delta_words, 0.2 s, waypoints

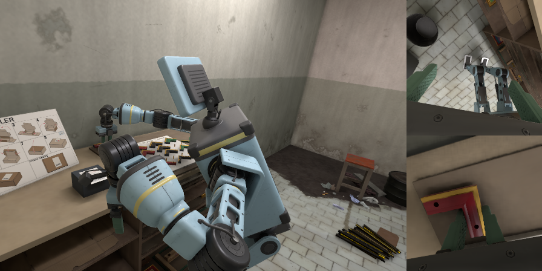R -514 594 1316, -5 100 5, 68 0 74, 25. L -169 444 556, -1 97 26, -2 -26 97, 110. Base. Camera 1486, 4 34 94, 99 -11 0

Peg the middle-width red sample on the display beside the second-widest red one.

R right 11 up 29 near 4 ccw 2 close 25 L right 0 B500500500
